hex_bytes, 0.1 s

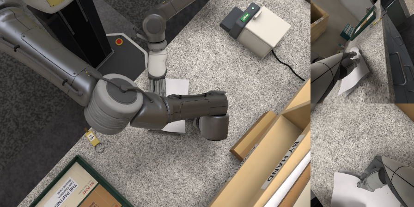R 98 935 220, -68 49 55, 52 85 -10, 0, tips 17 44 135, 19 56 136, 7 48 67, -11 47 60. L 15 943 316, 25 96 -11, 12 9 99, 40, tips 30 -105 101, 28 -155 105, 5 -165 110, -19 -156 106. Camera 953, -1 97 23, 100 1 0

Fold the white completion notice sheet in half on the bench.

800800800800800800FFF8008008008008008008008008008008008008008008008008008009E3800800800800800800800800800800800800
